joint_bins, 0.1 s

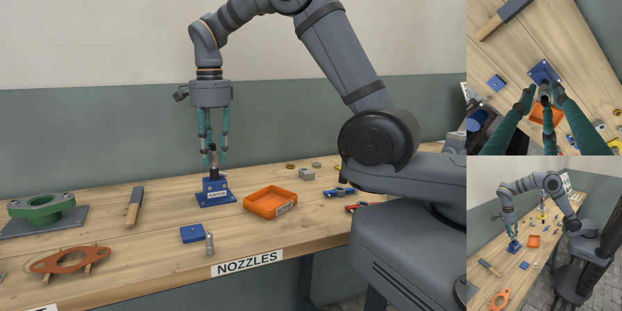R joints -45 15 26 87 -22 80 95, 501 307 120, -1 0 -100, 100 4 -1, 36. Torso joints 654. Base. Camera -161 481 354, 90 -31 -32, -33 -94 -2

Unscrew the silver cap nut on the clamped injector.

123 135 129 126 128 129 166 72 128 128 128 128
